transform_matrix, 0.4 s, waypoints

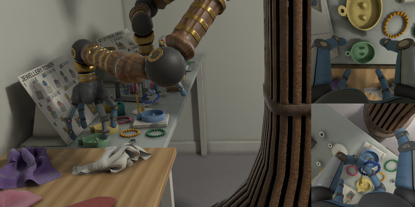R 423 3 118, -5 -18 -98, 24 95 -18, 1, tips 0 -10 162, 122 0 174, 0 11 163, -122 0 174. L 616 233 59, 0 1 -100, -74 -67 0, 137, tips 0 78 179, 78 0 179, 0 -78 179, -78 0 179. Base. Camera 174 1620 566, 14 -95 -29, -99 -12 -9
right matrix: -0.969 0.243 -0.046 0.423 0.247 0.952 -0.179 0.003 0.000 -0.185 -0.983 0.118; gripper: 0.001; thumb: 0.000 -0.010 0.162; index: 0.122 0.000 0.174; middle: 0.000 0.011 0.163; ring: -0.122 0.000 0.174
left matrix: 0.671 -0.741 0.001 0.616 -0.741 -0.671 0.006 0.233 -0.004 -0.005 -1.000 0.059; gripper: 0.137; thumb: 0.000 0.078 0.179; index: 0.078 0.000 0.179; middle: 0.000 -0.078 0.179; ring: -0.078 0.000 0.179
base: 0.000 0.000 0.000

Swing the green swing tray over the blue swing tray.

right matrix: -0.964 0.260 -0.050 0.423 0.265 0.947 -0.182 -0.001 0.001 -0.188 -0.982 0.071; gripper: 0.000; thumb: 0.000 -0.008 0.161; index: 0.121 0.000 0.174; middle: 0.000 0.007 0.159
left matrix: 0.674 -0.739 0.002 0.616 -0.739 -0.674 0.004 0.233 -0.001 -0.004 -1.000 0.059; index: 0.079 0.000 0.179; middle: 0.000 -0.079 0.179; ring: -0.079 0.000 0.179
